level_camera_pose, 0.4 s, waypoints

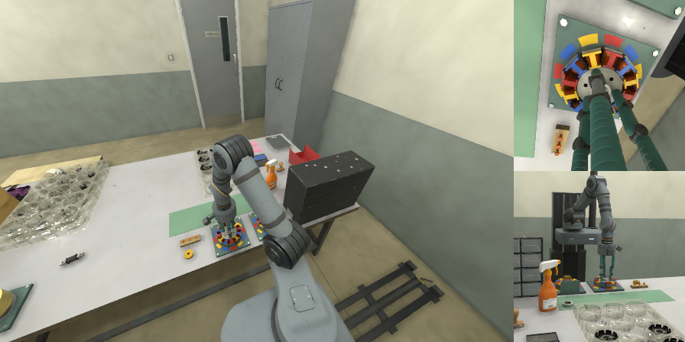R -140 769 463, 0 100 0, 99 0 -15, 41. Base. Camera 821, 0 64 77, 100 0 0
R465692366500600500599500485041 B500500500

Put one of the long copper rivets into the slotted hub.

R465690366500600500599500485041
